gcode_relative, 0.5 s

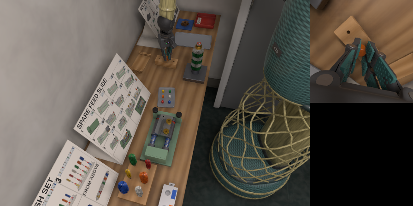R 565 -380 70, 0 -1 -100, 99 16 0, 13. Base. Camera 694 617 1021, -2 -58 -82, -99 11 -5

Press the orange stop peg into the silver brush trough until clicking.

G91 G1 X14.0 Y78.9 Z30.8 A0.1 B-0.2 C26.3 S0.0
